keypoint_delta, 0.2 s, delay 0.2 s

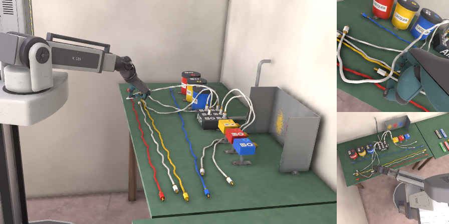R -117 677 1801, -18 96 23, 97 13 21, 9, tips 17 29 104, 17 69 106, 7 36 86, -8 32 78, -18 32 70. Base. Camera 1518, 2 38 93, 100 -5 0

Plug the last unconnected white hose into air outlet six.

R505511512504502501495500499t500501500i500497499m500500501r500500500l500501501 B500500500
